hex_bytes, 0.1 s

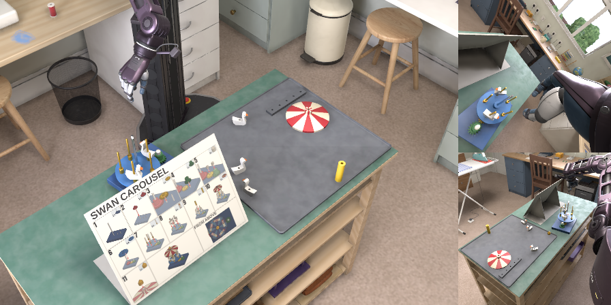R -257 1072 1201, -8 100 1, -58 -4 -81, 18, tips 12 18 104, 12 61 106, 6 37 62, -9 34 56, -18 33 50. Base. Camera 2197, 0 74 68, 100 0 0

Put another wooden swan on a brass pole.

7FC7FD7FE800800800C838008008008008008008008008008008008008008008007EF7A3849
